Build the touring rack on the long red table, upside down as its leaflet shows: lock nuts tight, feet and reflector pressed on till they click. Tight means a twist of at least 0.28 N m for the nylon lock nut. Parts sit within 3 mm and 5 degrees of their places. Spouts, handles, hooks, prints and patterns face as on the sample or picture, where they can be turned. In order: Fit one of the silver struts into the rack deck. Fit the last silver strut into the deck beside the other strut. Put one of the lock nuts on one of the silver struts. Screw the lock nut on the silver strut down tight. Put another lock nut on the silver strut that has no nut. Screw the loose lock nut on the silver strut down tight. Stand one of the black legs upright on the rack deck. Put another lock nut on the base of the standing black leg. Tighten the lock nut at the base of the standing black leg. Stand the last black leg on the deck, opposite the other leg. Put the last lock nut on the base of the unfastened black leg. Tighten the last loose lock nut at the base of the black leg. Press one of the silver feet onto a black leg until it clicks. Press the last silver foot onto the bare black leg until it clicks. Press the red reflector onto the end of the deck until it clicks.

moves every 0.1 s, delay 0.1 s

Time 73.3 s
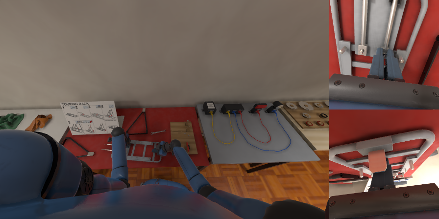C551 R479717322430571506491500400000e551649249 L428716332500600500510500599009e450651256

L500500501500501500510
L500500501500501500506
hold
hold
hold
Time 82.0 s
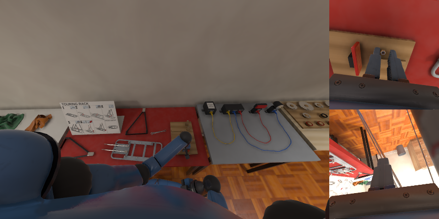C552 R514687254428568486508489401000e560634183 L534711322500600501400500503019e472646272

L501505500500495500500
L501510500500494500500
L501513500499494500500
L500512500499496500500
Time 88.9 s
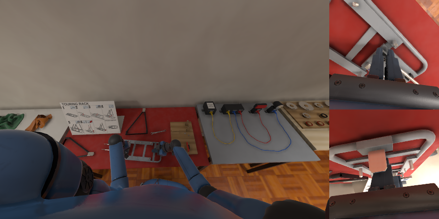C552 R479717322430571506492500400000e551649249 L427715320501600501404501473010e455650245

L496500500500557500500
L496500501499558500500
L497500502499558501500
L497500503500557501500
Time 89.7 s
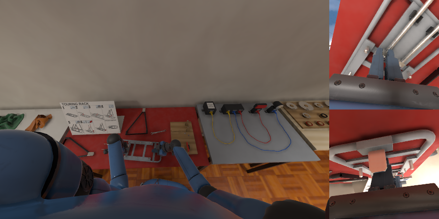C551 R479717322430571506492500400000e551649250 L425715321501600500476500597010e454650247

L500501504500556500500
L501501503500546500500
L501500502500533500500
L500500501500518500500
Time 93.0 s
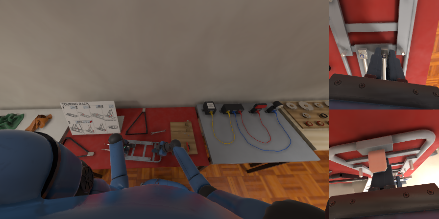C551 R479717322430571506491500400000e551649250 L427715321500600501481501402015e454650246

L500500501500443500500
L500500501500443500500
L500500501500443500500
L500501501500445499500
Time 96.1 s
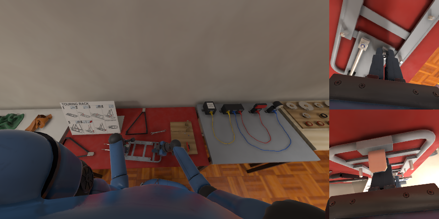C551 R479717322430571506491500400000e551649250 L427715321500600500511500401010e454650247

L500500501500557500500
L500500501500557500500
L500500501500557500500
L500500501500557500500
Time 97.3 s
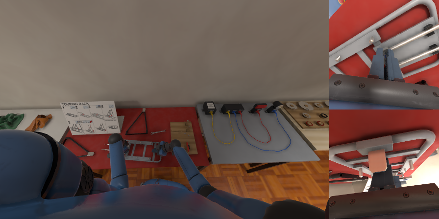C551 R479717322430571506491500400000e551649250 L427715321500600500438500578009e454650247

L500500501500557500500
L500499501500557500500
L500499501500557500500
L500499501500551500500
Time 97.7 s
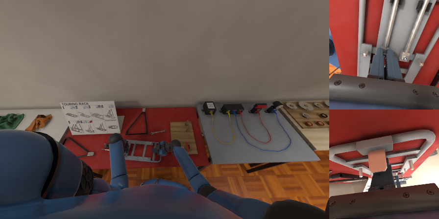C552 R479717322430571506491500400000e551649250 L427715321500600500518500598009e454650247

L500499501500540501500
L500499501500525500500
L500499501500511500500
hold
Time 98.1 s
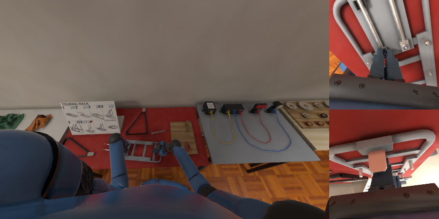C552 R479717322430571506491500400000e551649250 L427715321500600500564500577009e454650247

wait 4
L500498501
hold
hold
L501498501500500500510
L501498501500500500507
hold
hold
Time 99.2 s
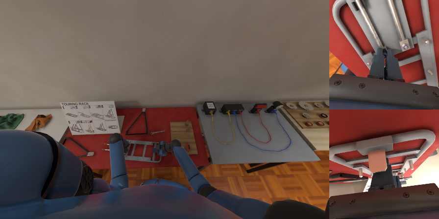C552 R479717322430571506491500400000e551649250 L427715322500600500564500577019e454650247

L500501500500491500500
L499501501500475500500
L499501501500461500500
L500501501500450500500
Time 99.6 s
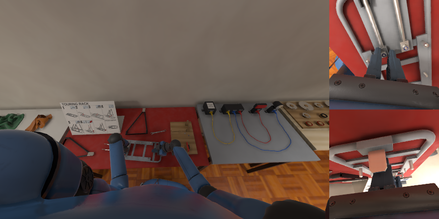C551 R479717322430571506491500400000e551649250 L427715322500600500550500587016e454650247

L500501500499445500500
L500500501500444499500
L500500501500444500500
L500500501500443500500
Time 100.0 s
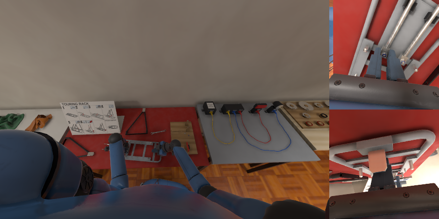C551 R479717322430571506491500400000e551649250 L427715322500600501463500593016e454650247

L500501501500443500500
L500501501500443499500
L500500501500443499500
L499500501499443500500
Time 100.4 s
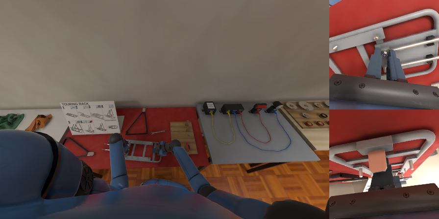C551 R479717322430571506491500400000e551649250 L427715322500600501410500543016e454650247

L499500501499444500500
L500501501500444500500
L500501501500443500500
L500500500500443500500
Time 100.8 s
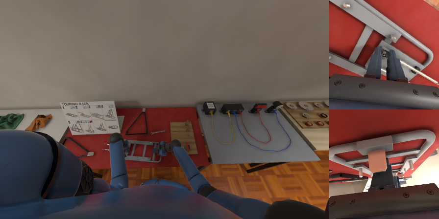C551 R479717322430571506491500400000e551649250 L427715322500600500408500460016e454650247

L500500501500443500500
L500501501500443500500
L500500501500444500500
L500500501500443500500
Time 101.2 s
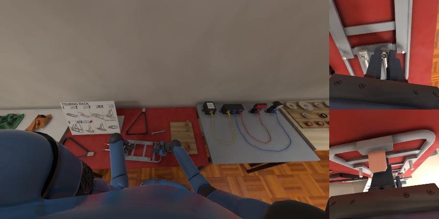C551 R479717322430571506491500400000e551649250 L427715322500600500471500404016e454650247

L500501501500443500500
L500501501500443500500
L499500501500443500500
L499500501500444500500
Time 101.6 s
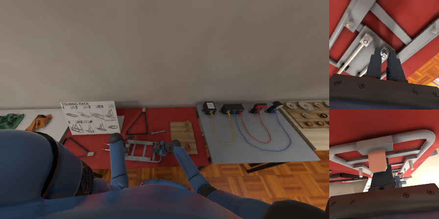C551 R479717322430571506491500400000e551649250 L427715322500600500554500416016e454650247

L500500501500450500500
L500501501500461500500
L500501501500475500500
L500500500500489500500
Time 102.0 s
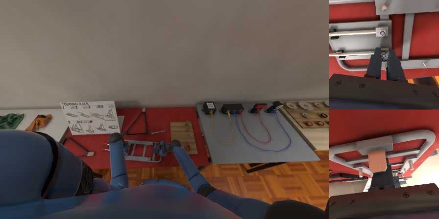C551 R479717322430571506491500400000e551649250 L427715322500600500597500478016e453650247

hold
hold
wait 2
L500501501
L500502501
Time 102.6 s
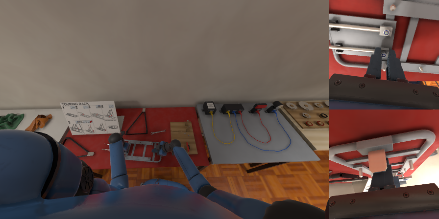C551 R479717322430571506491500400000e551649250 L427715321500600500598500483016e454650247

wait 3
L499501501500500500484
hold
hold
L500500501
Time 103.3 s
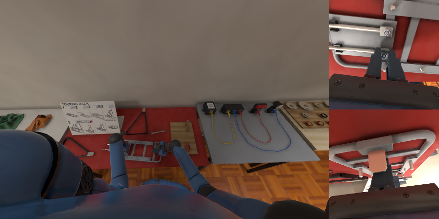C551 R479717322430571506491500400000e551649250 L427715321500600500598500483016e454650247

hold
hold
L500500501500509500500
L500500501500525499500
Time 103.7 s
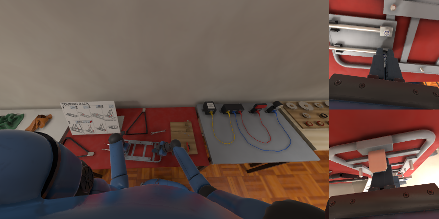C551 R479717322430571506491500400000e551649250 L427715321500600500598500481009e454650247

L500500501500540499500
L500500501500550500500
L500500501500555500500
L500500501500557500500
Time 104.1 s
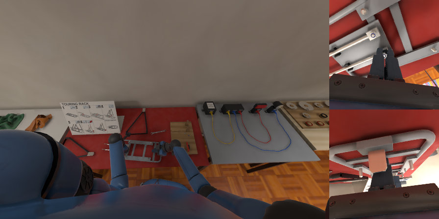C552 R479717322430571506491500400000e551649250 L427715321500600500568500427009e454650247

L500500501500557500500
L500500501500557500500
L500500501500557500500
L500500501500558500500
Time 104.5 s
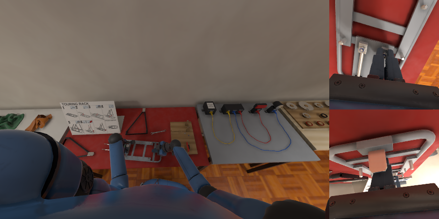C551 R479717322430571506491500400000e551649250 L427715322500600500490500401009e454650247

L500500501500558500500
L500500501500557500500
L500500501500557500500
L500500501500557500500
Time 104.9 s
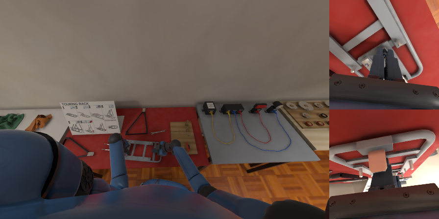C552 R479717322430571506491500400000e551649250 L427715322500600500418500443009e454650247

L500500501500557500500
L500500501500558500500
L500500501500557500500
L499500501500557500500
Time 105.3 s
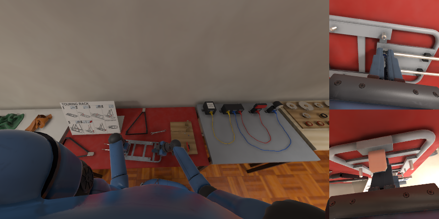C551 R479717322430571506491500400000e551649250 L427715322500600500406500535009e454650247

L499500501500557500500
L499500501500557500500
L499500501500557500500
L499500501500558500500
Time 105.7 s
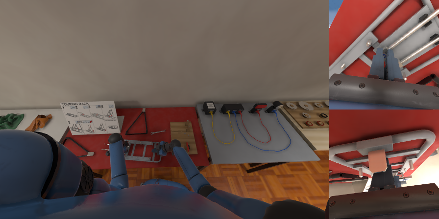C551 R479717322430571506491500400000e551649250 L427715322500600500456500590009e453650247

L499500501501557500500
L499499501501557500500
L499499501500551500500
L499499501500540500500
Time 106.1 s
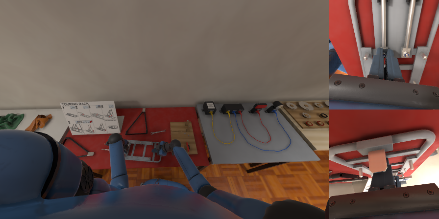C552 R479717322430571506491500400000e551649250 L427715321500600500538500593009e454650247

L499499501500525500500
L499499501500511501500
hold
hold
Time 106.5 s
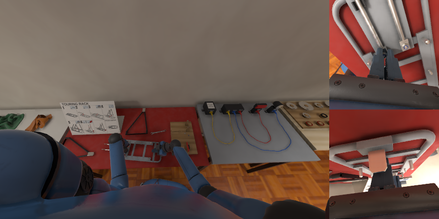C552 R479717322430571506491500400000e551649249 L427715321500600500564500576009e454650247

L499499501500500500510
L499499501500500500507
hold
hold
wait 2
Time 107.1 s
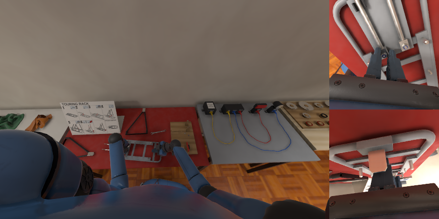C551 R479717322430571506491500400000e551649250 L426715322500600500564500576016e454650247

L500501501500491500500
L500501501500475500500
L500501501500460500500
L500501501500450500500
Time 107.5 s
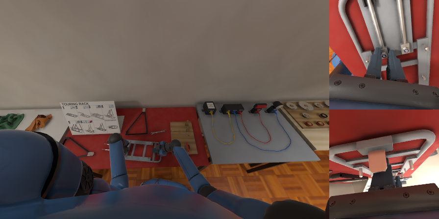C551 R479717322430571506491500400000e551649250 L426715322500600500543500590016e454650247

L500500501500445500500
L500500501500444500500
L500500501500443500500
L500501501500443500500
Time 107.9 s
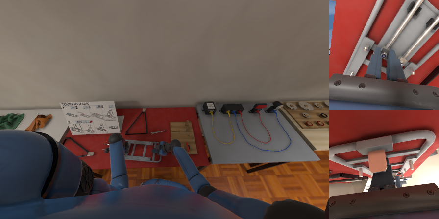C551 R479717322430571506491500400000e551649250 L427715322500600500463499593016e454650247

L500501501500443500500
L500501501500444499500
L500500501500443499500
L499500501499443500500
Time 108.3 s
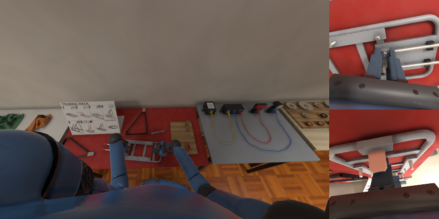C551 R479717322430571506491500400000e551649250 L427715322500600500403500522016e454650247

L499500501499443500500
L500500501500444500500
L500501501500443500500
L500501500500443500500
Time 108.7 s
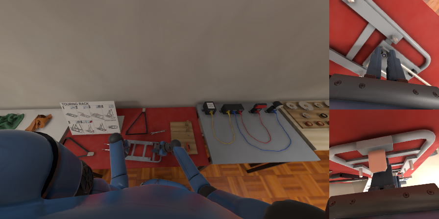C551 R479717322430571506491500400000e551649250 L427715322500600500413500450016e454650247

L500500501500443500500
L500500501500443500500
L500500501500443500500
L500501501500444500500
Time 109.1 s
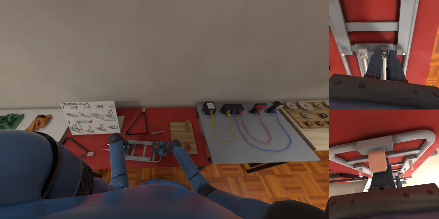C551 R479717322430571506491500400000e551649250 L427715322500600500482500402016e453650247

L500501501500444500500
L500500501500443500500
L500500501500443500500
L500501501500443500500
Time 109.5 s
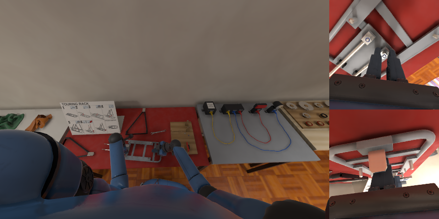C551 R479717322430571506491500400000e551649250 L427715322500600500562500422016e453650247

L500501501500449500500
L499500501500461500500
L499500501500476500500
L500500501500490500500
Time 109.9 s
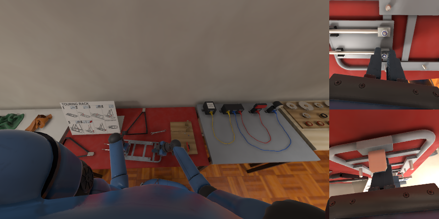C551 R479717322430571506491500400000e551649250 L426715322500600500597500478016e453650247

hold
L500501500500500500500
hold
L500500501500500500484
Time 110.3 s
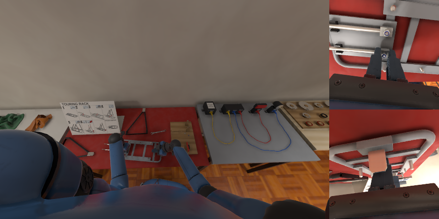C551 R479717322430571506491500400000e551649250 L427715321500600500598500483016e454650247

hold
hold
hold
hold
hold
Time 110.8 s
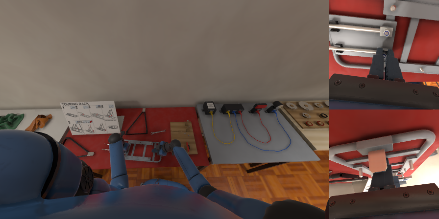C551 R479717322430571506491500400000e551649250 L427715322500600500598500483009e454650247

L500501501500509500500
L500501500500525500500
L500501500500540500500
L500501500500550500500
